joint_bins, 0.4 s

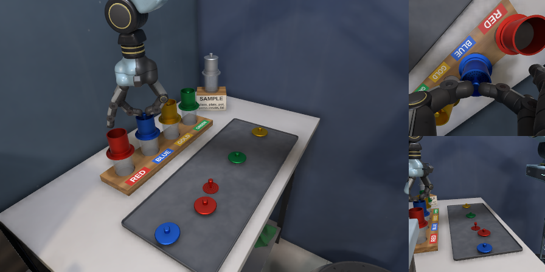R joints -11 51 17 77 -15 54 -21, 813 294 163, 1 1 -100, 61 79 1, 6, tips 0 -17 158, 30 95 176, 0 12 160, -30 96 176. Torso joints 609. Camera 217 680 530, 56 -62 -55, -75 -66 -2

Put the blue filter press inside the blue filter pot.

128 128 128 127 128 128 128 0 128 128 128 128 128 128 128 128 128 128 128 128 128
